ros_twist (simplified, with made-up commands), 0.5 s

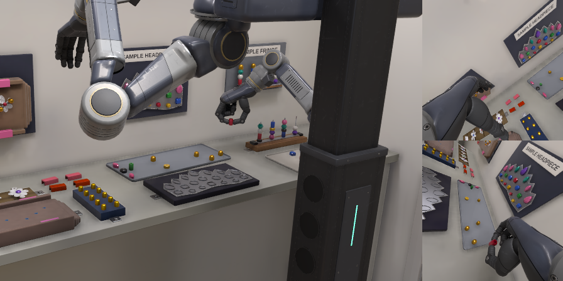R 440 -108 919, 3 5 -100, 57 82 6, 2, tips 18 34 106, 18 57 108, 6 44 64, -10 42 57, -22 41 52. L 355 402 1149, 0 0 -100, -100 0 0, 96, tips 15 12 123, 21 -106 124, 4 -106 125, -13 -107 122, -28 -104 102. Base. Camera -941 947 1434, 77 -55 -31, -57 -82 6

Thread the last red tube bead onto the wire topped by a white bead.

right_twist: {linear: {x: 0.019, y: -0.272, z: 0.018}, angular: {x: 0.00, y: 0.00, z: -0.37}}
right_gripper: {position: 0.001}
right_thumb: {thumb_x: 0.000, thumb_y: 0.000, thumb_z: 0.000}
right_index: {index_x: 0.000, index_y: 0.000, index_z: 0.000}
right_middle: {middle_x: 0.000, middle_y: 0.000, middle_z: 0.000}
right_ring: {ring_x: 0.000, ring_y: 0.000, ring_z: 0.000}
right_little: {little_x: 0.000, little_y: 0.000, little_z: 0.000}
left_twist: {linear: {x: 0.000, y: 0.000, z: 0.000}, angular: {x: 0.00, y: 0.00, z: 0.00}}
left_gripper: {position: 0.096}
left_thumb: {thumb_x: 0.000, thumb_y: 0.000, thumb_z: 0.000}
left_index: {index_x: 0.000, index_y: 0.000, index_z: 0.000}
left_middle: {middle_x: 0.000, middle_y: 0.000, middle_z: 0.000}
left_ring: {ring_x: 0.000, ring_y: 0.000, ring_z: 0.000}
left_little: {little_x: 0.000, little_y: 0.000, little_z: 0.000}
cmd_vel: {linear: {x: 0.000, y: 0.000}, angular: {z: 0.000}}
